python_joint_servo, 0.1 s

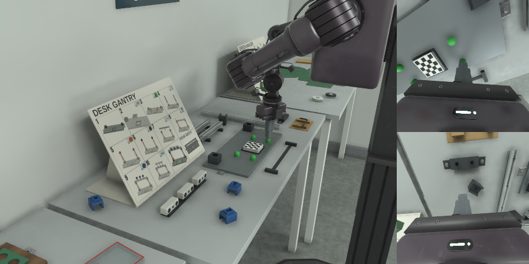R joints 77 80 -102 92 -65 -3 -78, 401 -474 871, 0 0 -100, -1 100 0, 0. L joints 55 -14 -92 69 -84 -34 142, 301 -159 825, 0 0 -100, -50 -87 0, 0. Torso joints 798. Base. Camera -75 1174 1399, 42 -82 -39, -89 -46 2
right.servo_j([1.341, 1.389, -1.778, 1.606, -1.133, -0.057, -1.368])
right.gripper.move(0.000)
left.servo_j([0.956, -0.250, -1.600, 1.211, -1.461, -0.599, 2.483])
left.gripper.move(0.000)
torso.move(0.798)
base.move(0.000, 0.000, 0.000)

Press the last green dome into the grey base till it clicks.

left.servo_j([0.955, -0.250, -1.602, 1.209, -1.458, -0.600, 2.481])
